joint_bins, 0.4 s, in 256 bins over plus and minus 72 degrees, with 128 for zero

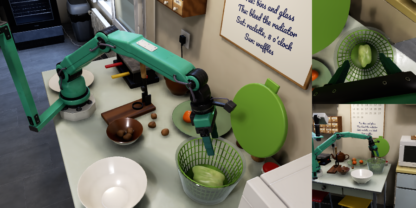R joints 17 47 53 58 160, 660 -196 195, 35 -10 -93, 3 -99 12, 81. Camera 706 -834 821, -28 74 -61, 94 35 0

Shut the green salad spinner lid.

123 118 131 120 72 173
